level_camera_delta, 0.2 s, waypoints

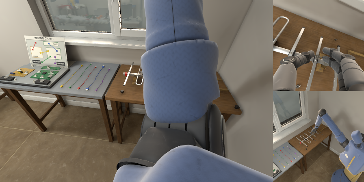R 233 503 870, 13 82 56, 98 -19 4, 25, tips 0 -25 177, 15 22 178, -15 24 179. Base. Head -63 40. Camera 653, 0 64 76, 100 0 0

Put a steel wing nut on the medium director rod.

R500504496499500500497t500502499i500500500m500496499
